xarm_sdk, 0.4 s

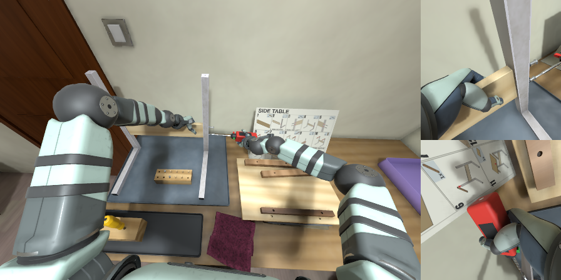R 698 -100 153, 96 26 -3, -4 3 -100, 14, tips 13 23 102, 17 52 103, 4 48 103, -11 57 100. L 665 148 183, 2 -46 -89, -100 -4 0, 9, tips 13 -22 105, 17 -44 105, 3 -44 105, -11 -44 102. Base. Head 6 48. Camera 160 26 698, 65 6 -76, 10 -100 1
right.set_servo_cartesian([697.9, -99.7, 152.6, -91.5, 2.2, -74.7])
right.set_gripper_position(148)
right.move_thumb(13.4, 23.0, 102.0)
right.move_index(16.9, 51.6, 103.4)
right.move_middle(3.7, 47.7, 103.1)
right.move_ring(-10.6, 57.3, 100.4)
left.set_servo_cartesian([664.8, 147.9, 183.1, -179.9, -27.6, -88.0])
left.set_gripper_position(96)
left.move_thumb(12.5, -22.0, 104.6)
left.move_index(17.4, -43.8, 105.1)
left.move_middle(3.3, -43.5, 104.7)
left.move_ring(-10.7, -43.9, 102.0)
base.move(0.0, 0.0, 0.0)
head.move(5.5, 47.8)

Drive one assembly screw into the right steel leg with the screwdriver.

right.set_servo_cartesian([697.2, -99.4, 155.0, -91.7, 1.7, -74.8])
right.set_gripper_position(0)
right.move_thumb(18.6, 62.0, 80.9)
right.move_index(16.7, 30.4, 94.4)
right.move_middle(3.8, 38.1, 98.4)
right.move_ring(-9.4, 48.2, 97.5)
left.set_servo_cartesian([664.5, 147.8, 183.6, -180.0, -27.9, -87.7])
left.set_gripper_position(0)
left.move_thumb(19.6, -71.0, 72.5)
left.move_index(15.7, -20.7, 91.9)
left.move_middle(5.3, -20.6, 86.1)
left.move_ring(-8.8, -34.2, 97.3)
base.move(-0.1, 0.0, 0.0)
